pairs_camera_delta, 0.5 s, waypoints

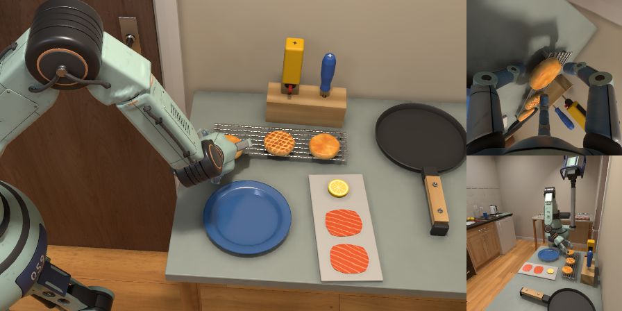R -18 -13 1315, 20 -11 97, 17 -97 -15, 70, tips 0 -42 147, 37 21 147, -37 22 147. Base. Camera 1039, 0 -65 -76

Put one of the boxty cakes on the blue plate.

position x=+6 y=-13 z=+15 grip=-15 thumb thumb_x=+0 thumb_y=+7 thumb_z=-1 index index_x=-8 index_y=-5 index_z=-1 middle middle_x=+8 middle_y=-5 middle_z=-1
